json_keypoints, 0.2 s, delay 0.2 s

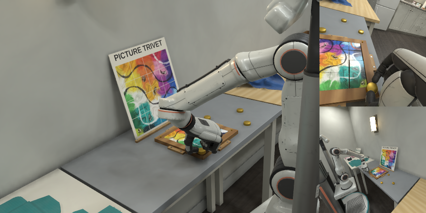R 444 -6 841, 24 -10 -96, -35 -94 1, 12, tips 25 42 155, 25 88 157, 9 64 89, -15 61 79, -32 59 73. Base. Camera -380 777 1528, 74 -54 -40, -62 -78 -8
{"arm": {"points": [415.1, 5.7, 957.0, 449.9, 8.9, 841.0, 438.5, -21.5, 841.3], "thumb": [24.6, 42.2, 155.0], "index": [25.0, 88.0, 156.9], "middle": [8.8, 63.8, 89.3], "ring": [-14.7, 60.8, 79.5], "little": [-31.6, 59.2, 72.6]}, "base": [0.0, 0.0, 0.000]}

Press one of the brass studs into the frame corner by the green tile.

{"arm": {"points": [414.7, 5.2, 944.0, 447.0, 2.9, 828.1, 440.0, -15.8, 828.2], "thumb": [25.5, 57.5, 148.8], "index": [27.8, 73.3, 149.7], "middle": [8.8, 63.9, 89.5], "ring": [-14.6, 60.9, 79.7], "little": [-31.0, 59.1, 72.7]}, "base": [0.0, -0.1, 0.000]}
